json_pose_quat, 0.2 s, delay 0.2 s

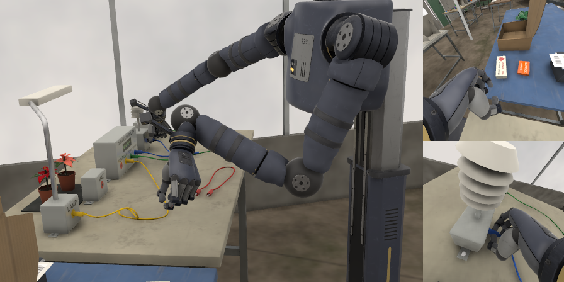R 440 -794 29, 28 -14 -95, -43 -90 1, 0, tips 17 35 105, 19 56 107, 7 45 63, -10 43 57, -22 42 51. L 515 152 135, 43 5 -90, 13 -99 0, 13, tips 17 -28 106, 17 -67 108, 7 -44 74, -10 -40 66, -21 -40 59. Base. Camera 630 1190 571, -21 -94 -27, -97 23 -4
{"right": {"position": [0.440, -0.794, 0.029], "rotation": [0.037, 0.964, -0.216, 0.152], "gripper": 0.000, "thumb": [0.017, 0.035, 0.105], "index": [0.019, 0.056, 0.107], "middle": [0.007, 0.045, 0.063], "ring": [-0.010, 0.043, 0.057], "little": [-0.022, 0.042, 0.051]}, "left": {"position": [0.515, 0.152, 0.135], "rotation": [0.013, -0.973, -0.066, -0.221], "gripper": 0.013, "thumb": [0.017, -0.028, 0.106], "index": [0.017, -0.067, 0.108], "middle": [0.007, -0.044, 0.074], "ring": [-0.010, -0.040, 0.066], "little": [-0.021, -0.040, 0.059]}, "base": [0.000, 0.000, 0.000]}

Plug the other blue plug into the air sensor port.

{"right": {"position": [0.457, -0.796, 0.032], "rotation": [0.036, 0.963, -0.213, 0.159], "thumb": [0.021, 0.061, 0.088], "index": [0.025, 0.032, 0.089], "middle": [0.007, 0.044, 0.063], "ring": [-0.011, 0.043, 0.056]}, "left": {"position": [0.517, 0.152, 0.134], "rotation": [0.013, -0.973, -0.066, -0.220], "gripper": 0.012, "little": [-0.022, -0.040, 0.059]}, "base": [0.000, 0.000, -0.001]}
